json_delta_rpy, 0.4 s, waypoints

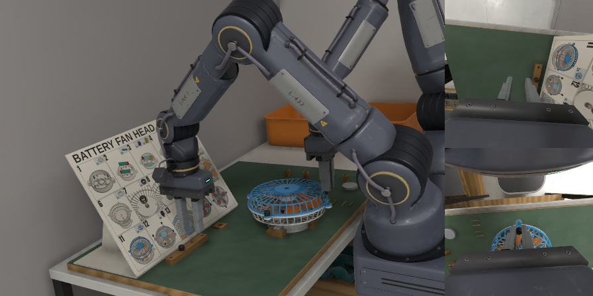R 291 -32 131, 0 0 -100, -2 100 0, 11. L 491 229 110, -1 0 -100, 100 1 -1, 27. Base. Camera -223 1109 590, 55 -79 -27, -83 -54 -11

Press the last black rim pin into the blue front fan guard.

{"right": {"position": {"x": -1.0, "y": -1.1, "z": -18.4}, "rotation": {"roll": 0.1, "pitch": 0.1, "yaw": -0.2}, "grip": 0.00}, "left": {"position": {"x": 55.8, "y": -23.2, "z": -26.2}, "rotation": {"roll": 0.0, "pitch": -0.5, "yaw": 0.0}}, "base": {"forward": 0.0, "left": -0.1, "turn_left": 0.0}}
